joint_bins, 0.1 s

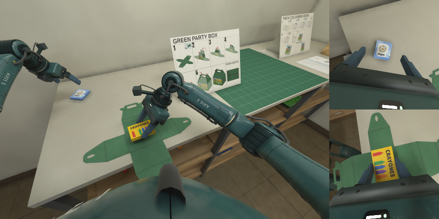R joints 57 9 -58 91 -98 88 -46, 393 96 917, -26 52 -81, 90 44 0, 58. L joints 56 50 -25 66 -123 82 -9, 619 485 968, 51 -4 -86, -9 -100 0, 100. Torso joints 369. Base. Head 2 45. Camera 111 3 1300, 71 2 -71, 3 -100 0

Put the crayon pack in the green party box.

124 129 126 127 126 125 124 113 126 125 127 123 127 123 126 231 128 128 128 128 128 128
